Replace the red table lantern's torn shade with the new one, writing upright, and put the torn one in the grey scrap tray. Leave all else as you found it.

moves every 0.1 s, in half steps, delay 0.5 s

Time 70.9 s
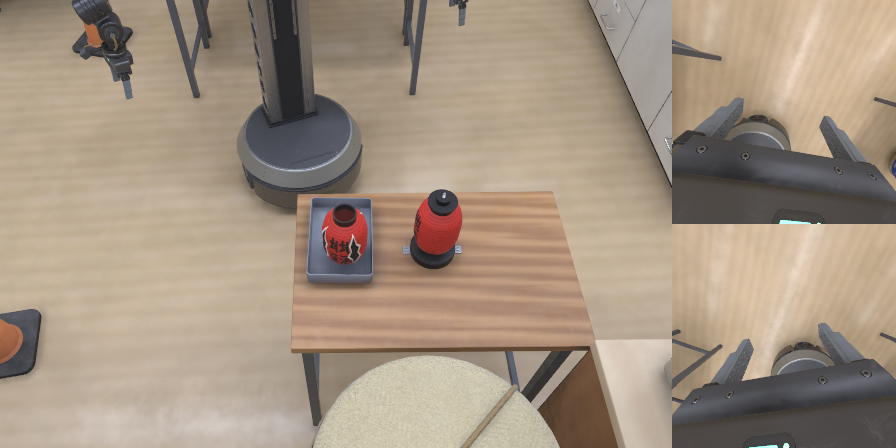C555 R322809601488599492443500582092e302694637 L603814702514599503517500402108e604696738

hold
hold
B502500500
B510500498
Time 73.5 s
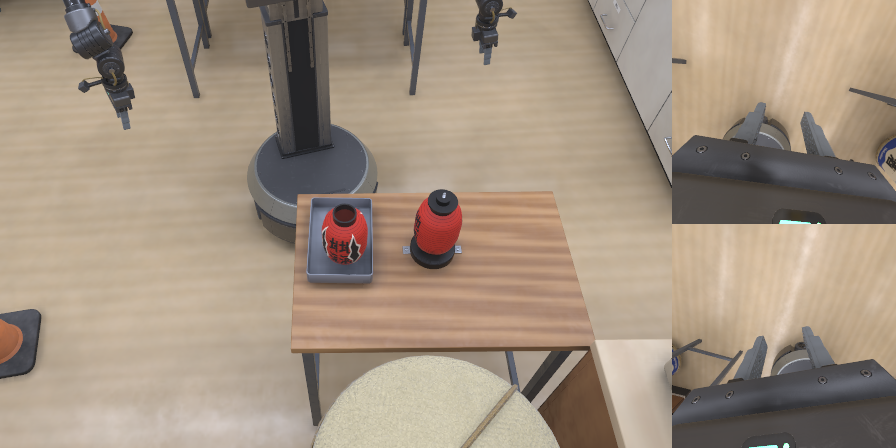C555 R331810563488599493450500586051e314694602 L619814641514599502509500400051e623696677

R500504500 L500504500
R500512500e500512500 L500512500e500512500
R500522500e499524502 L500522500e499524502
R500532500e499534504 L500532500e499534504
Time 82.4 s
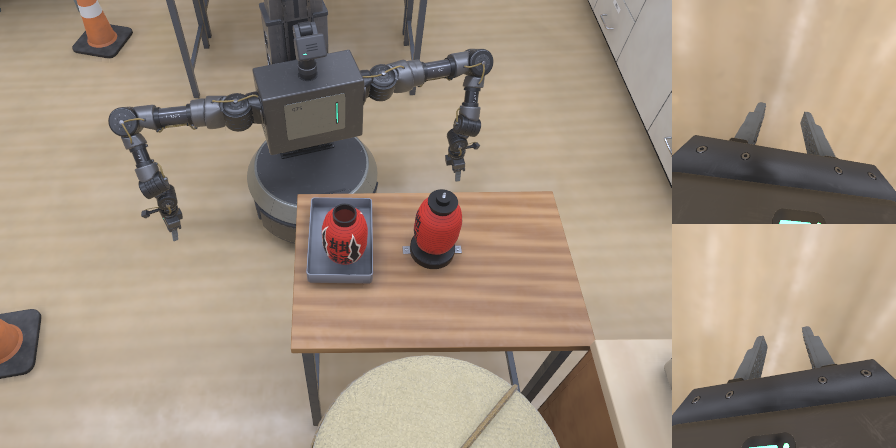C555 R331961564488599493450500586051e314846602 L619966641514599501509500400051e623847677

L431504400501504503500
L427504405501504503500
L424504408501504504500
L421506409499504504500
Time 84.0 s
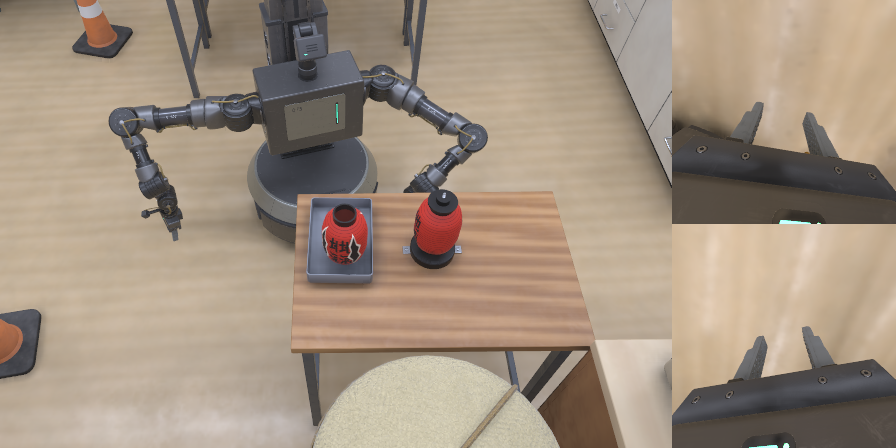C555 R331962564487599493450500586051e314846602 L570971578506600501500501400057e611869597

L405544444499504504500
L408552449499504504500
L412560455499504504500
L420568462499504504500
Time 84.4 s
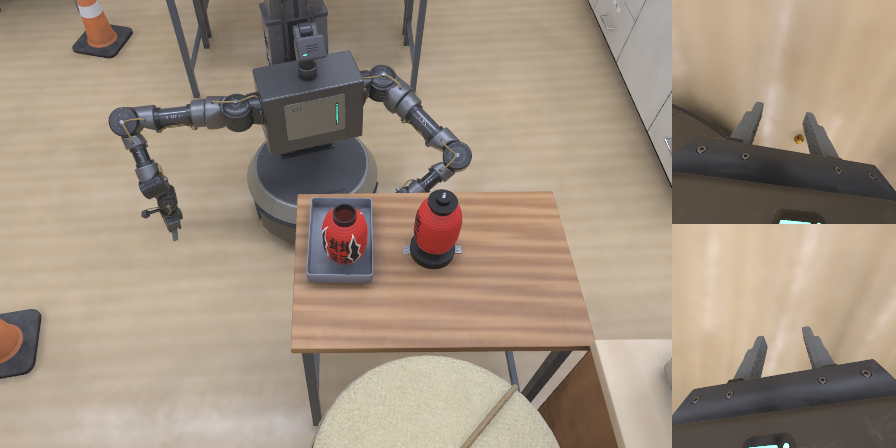C555 R331961564488599493450500586051e314846602 L552975565504600501497501400057e596875581

L435566473
L455556484497504501500
L477534492
L491516497
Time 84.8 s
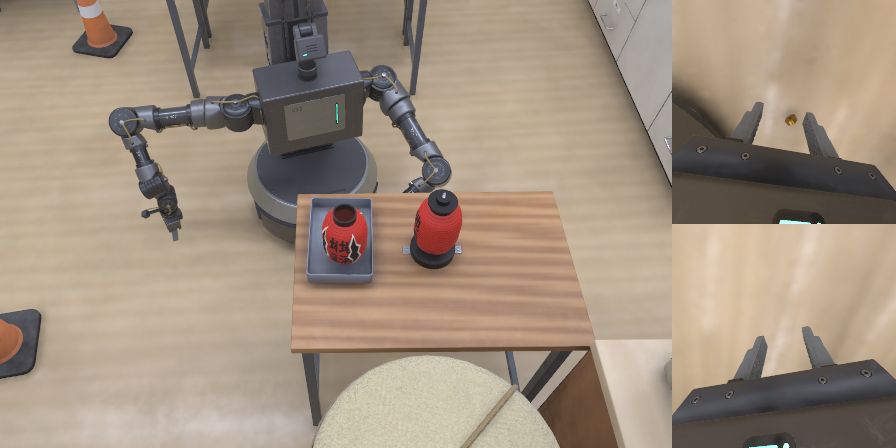C555 R331961564488599493450500586051e314846602 L532984552502600501494501400057e578882571

hold
hold
hold
L504496501491524507500
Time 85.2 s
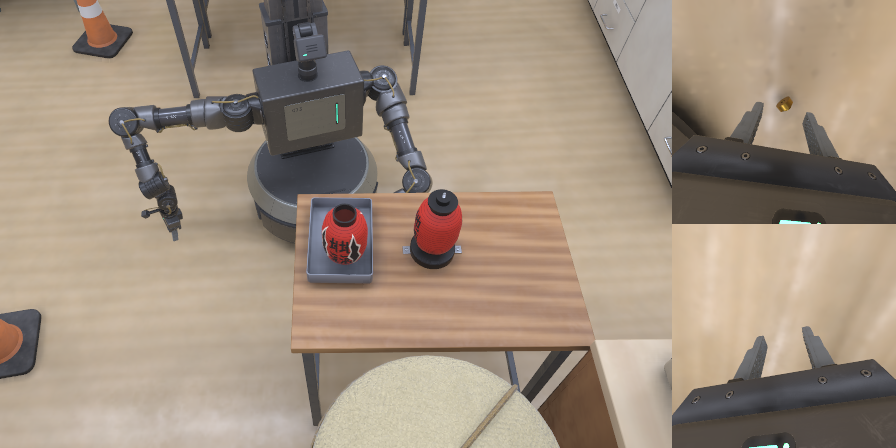C555 R331961564488599493450500586051e314846602 L519996547500600500492500400057e563891569

L503494503482550515500e554480510
L506492506475568519500
L504494506473570518500
L506496506469568515500
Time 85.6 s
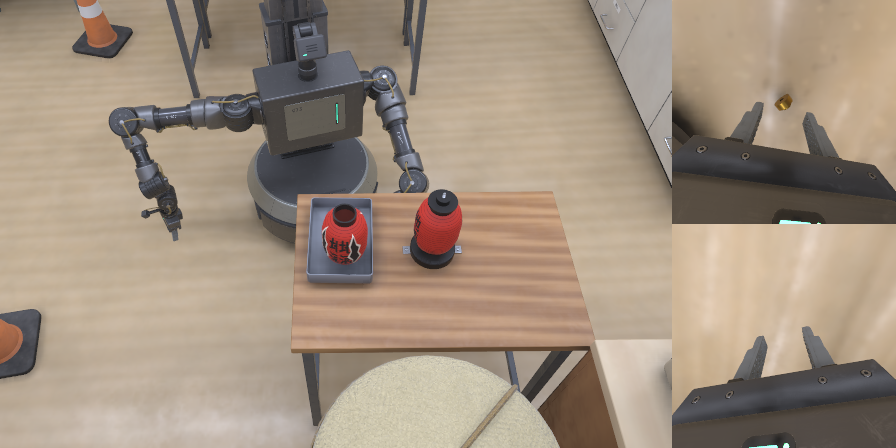C555 R331962564488599493450500586051e314846602 L517998546500600500491500400057e562892569

L506498506466566512500
L506500506463566508500e561508544
L508500507461566508500e561520557
L508502507458564505500e558526564
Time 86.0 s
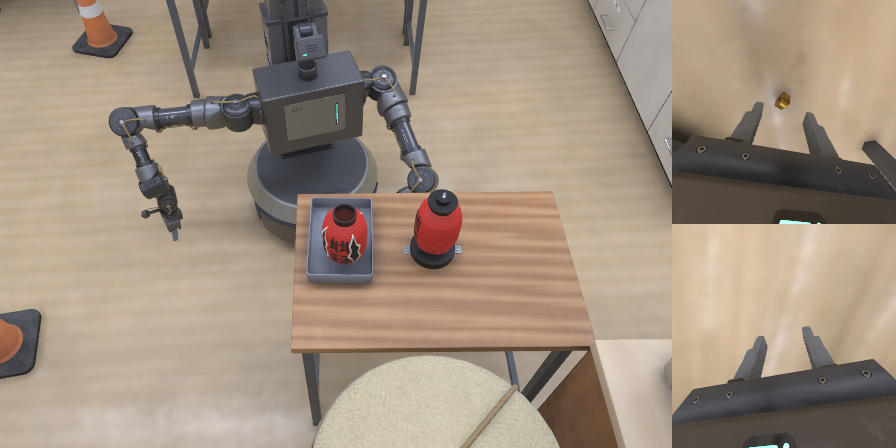C555 R331962564488599493450500586051e314846602 L518997547490599490461486409057e569890570

L506500506456564504500e551530566
L504502508453562501500e542530561
L506502506450560498500e537532564
L506502506449556495500e527530558
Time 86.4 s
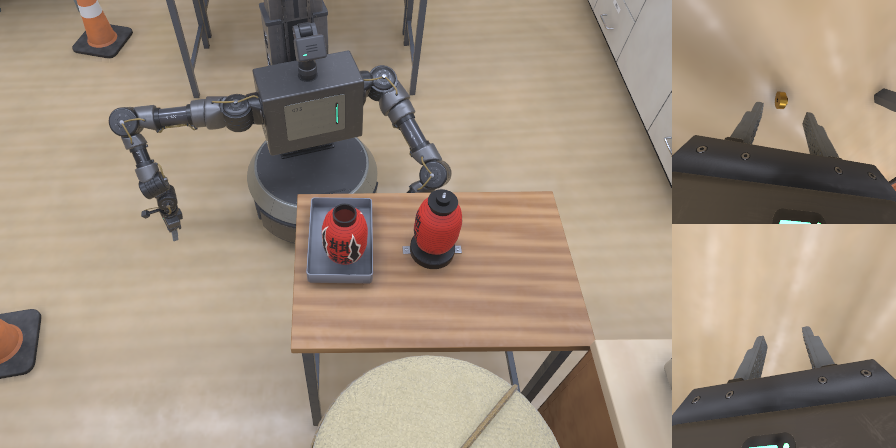C555 R331962564488599493450500586051e314846603 L519997548475594476428466439057e581889576

L506504506447556494500e522534560
L506504506444554491500e514532551
L506504506442550491500e508534551
L505504504441548488500e501536547
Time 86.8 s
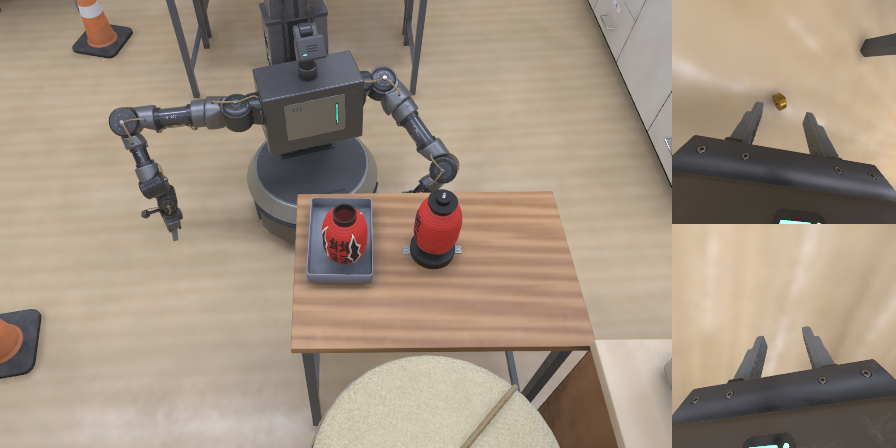C555 R331962564488599493450500586051e314847602 L520997549461585463413453485057e591894588

L505506504439546487500
L503508503438542485500e487540538
L501506503439536485500e481540536
L499504502459524490500
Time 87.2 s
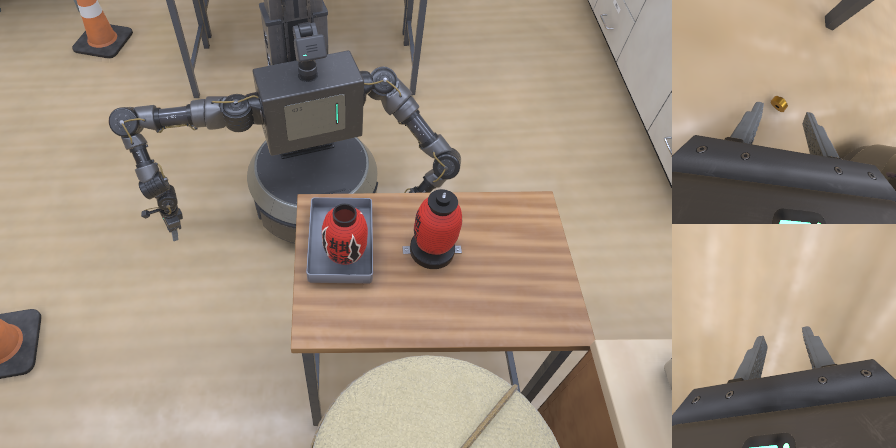C555 R331962564488599493450500586051e314847603 L521998550451574453413459527057e595899599

hold
L500500500496502499500
hold
hold
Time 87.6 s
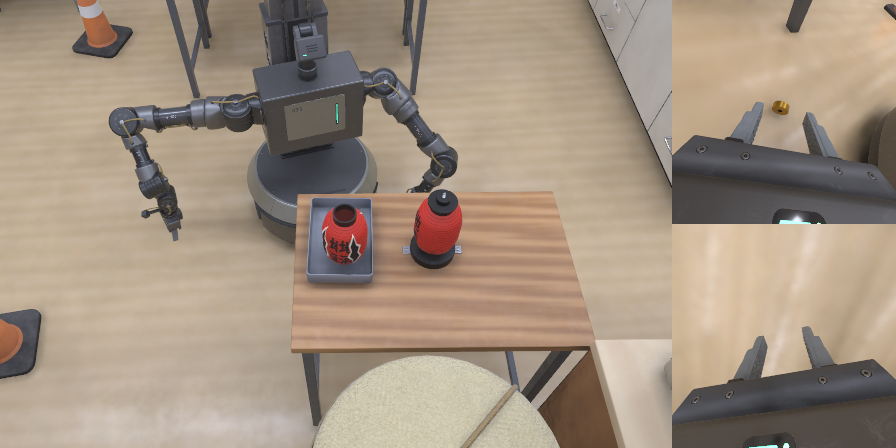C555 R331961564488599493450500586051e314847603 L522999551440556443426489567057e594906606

L491514490502498501488
L482528479
L473538474
L475536474
L477528480
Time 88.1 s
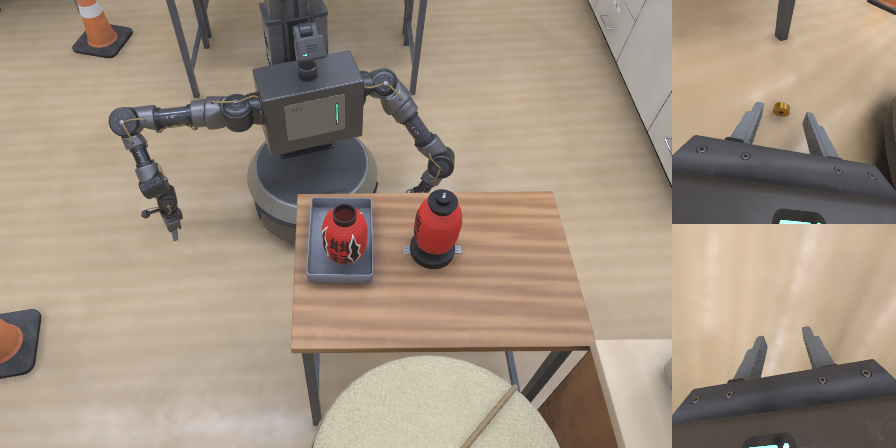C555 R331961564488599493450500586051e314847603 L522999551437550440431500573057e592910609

L482520483
hold
hold
hold
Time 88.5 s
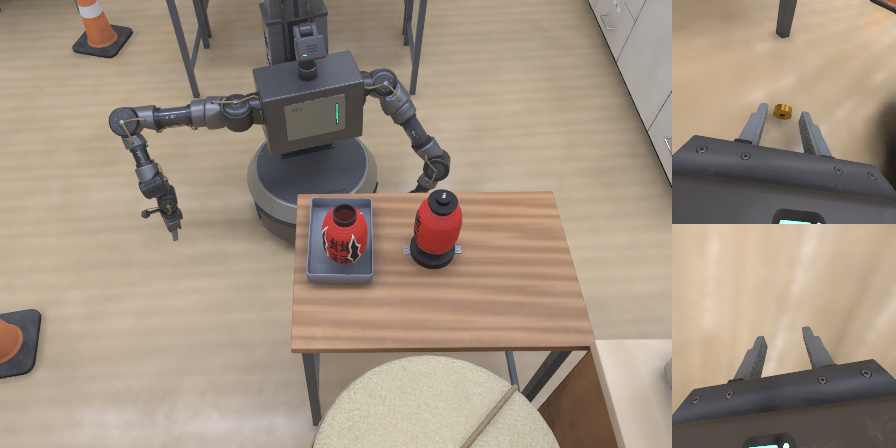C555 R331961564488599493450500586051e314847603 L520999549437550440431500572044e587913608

hold
L500500500500500500460
L500500500500500500460
L500500500500500500460
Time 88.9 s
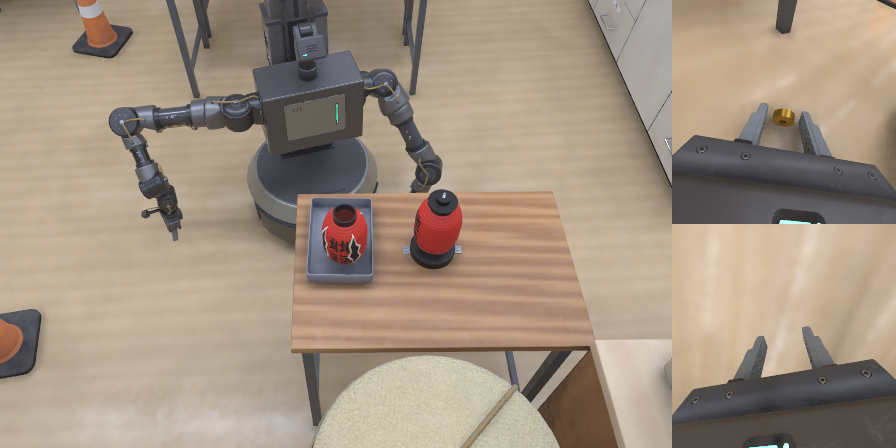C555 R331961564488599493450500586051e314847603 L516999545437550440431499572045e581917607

hold
hold
hold
L501484498
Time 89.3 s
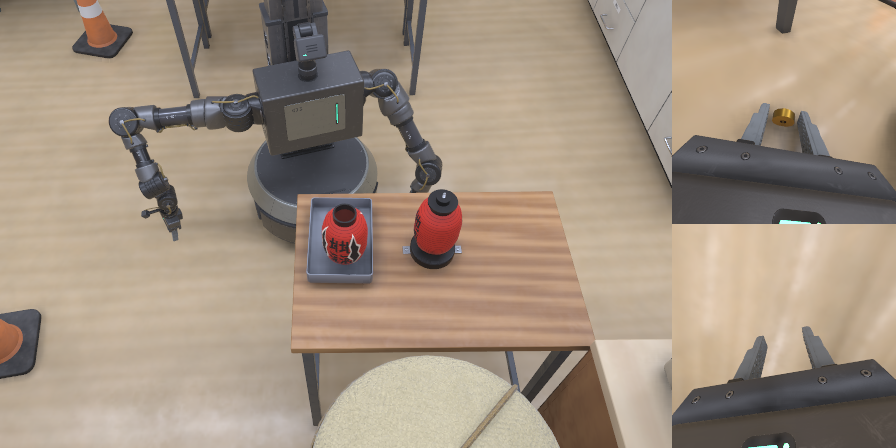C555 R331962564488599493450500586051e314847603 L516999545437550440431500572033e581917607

L501458498
L506426494508494503500
L511402491518486510500
L517388487533472522500
L520386486544460532500
L521388482553452537500
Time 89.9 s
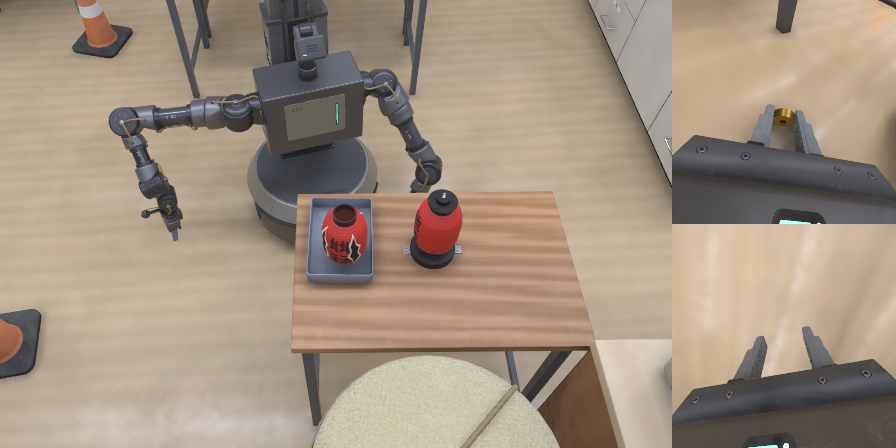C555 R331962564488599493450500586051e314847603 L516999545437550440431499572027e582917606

L524390479555450538500e557426501
L527388478554446540500e550424496
L529392478552444539500
L529390478552442539500
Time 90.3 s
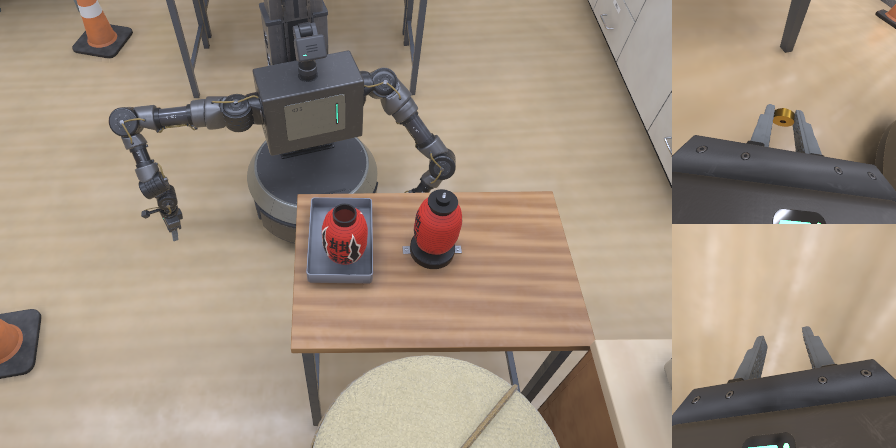C555 R331962564488599493450500586051e314847603 L518991543440553440425488565027e594905605

L527392478550442538500
L527390478548440538500
L529392478548438538500e522418480
L529390478546436537500e517410474
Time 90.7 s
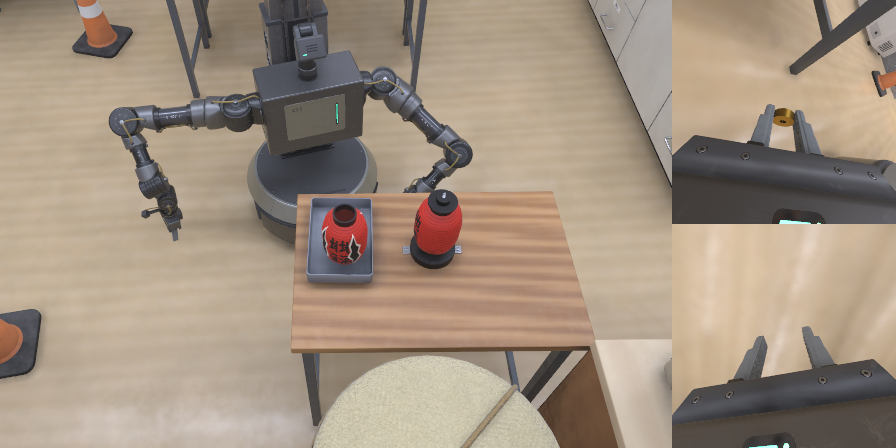C555 R331961564488599493450500586051e314846602 L523970540446560441417452527027e606891606

L528392480545434537500e509408469
L525390481543434536500e504408470
L525390483540432537500e500402470
Re500496494 L523388483538432536500
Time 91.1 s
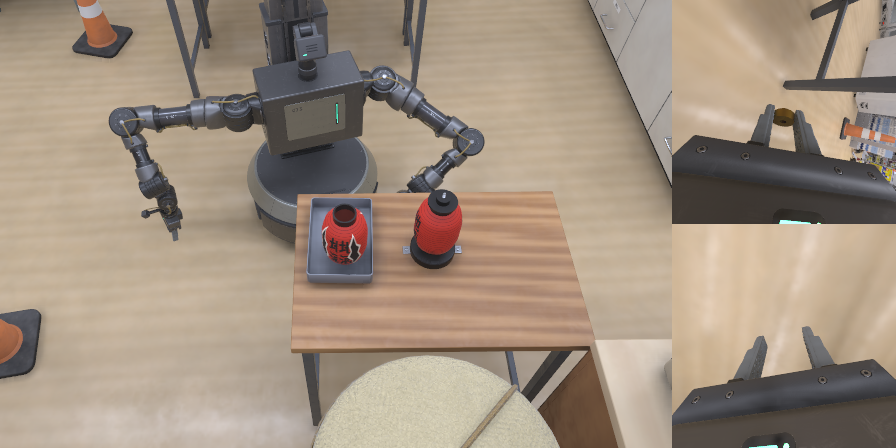C555 R331962564488599493450500586051e314846602 L527952536452565442428432484027e613878605

L520390484539430535500
L519390488537430534500
L518388489534428535500
L516388491533428534500
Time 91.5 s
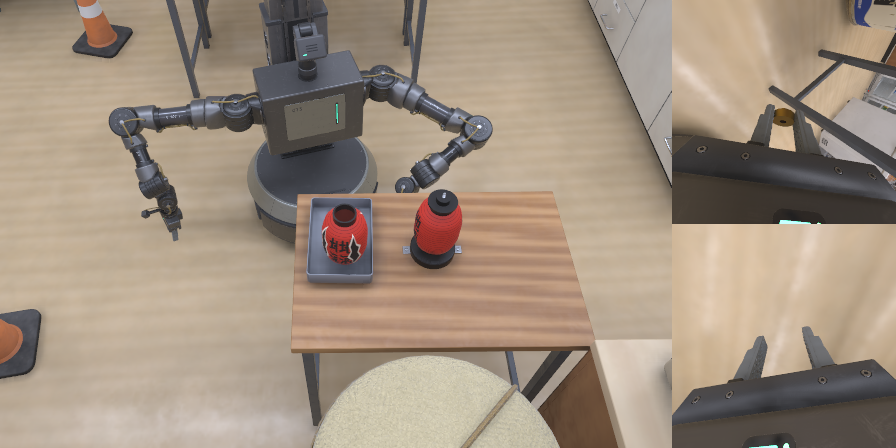C555 R331962564488599493450500586051e314846602 L534928532460572443468431435027e615861601

L513386492531426534500e474396489
L510386495529424531500e469392491
L510384497527422533500
L508386501525424532500
